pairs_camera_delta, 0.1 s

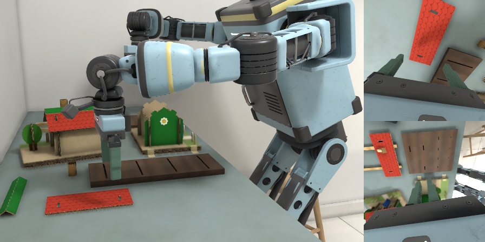R -159 -169 1417, 0 97 24, 90 -10 41, 16. L -158 98 823, -1 97 25, -36 -23 90, 102. Base. Camera 361, 1 -97 -24

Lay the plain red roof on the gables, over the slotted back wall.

R: position x=-5 y=-3 z=+5 rotation rx=-0.1 ry=+4.4 rz=+1.1 | L: position x=-5 y=+6 z=-4 rotation rx=-0.5 ry=+2.9 rz=+0.7 | base forward=+0 left=+0 turn_left=+0.0
